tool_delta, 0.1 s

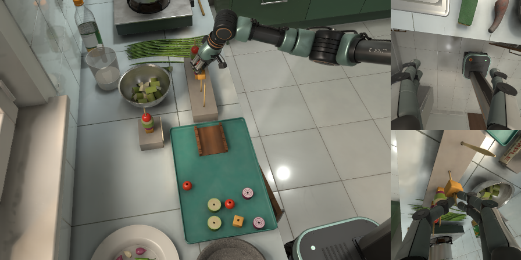R -5 844 855, -33 93 18, -77 -16 -62, 3, tips 0 -11 145, 12 10 147, -12 10 146. L 363 736 -131, 0 100 0, -23 0 97, 126, tips 0 75 145, 12 -74 147, -12 -74 147. Base. Camera 1014, -2 82 57, 100 3 0

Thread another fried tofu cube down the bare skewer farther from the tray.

R512495533499500498501t500499500i500500500m500500500 L501501500500500500500 B500500500
